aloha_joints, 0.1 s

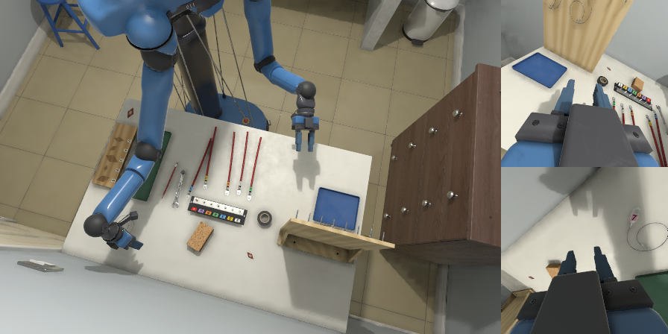R joints 64 41 73 17 -107 21, 398 -719 907, 29 3 -96, -94 -20 -29, 36. L joints -11 8 117 36 -63 -21, 592 -2 1000, 67 -66 -33, -65 -74 17, 38. Torso joints 614. Base. Camera 749 -440 2101, -21 20 -96, 69 73 0
[-0.190, 0.139, 2.042, 0.628, -1.102, -0.358, 0.40, 1.111, 0.711, 1.272, 0.293, -1.868, 0.361, 0.39, 0.614, 0.000, 0.000, 0.000]

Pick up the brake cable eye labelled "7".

[-0.190, 0.139, 2.042, 0.628, -1.101, -0.358, 0.40, 1.145, 0.778, 1.139, 0.185, -1.839, 0.404, 0.39, 0.614, 0.000, 0.000, 0.000]
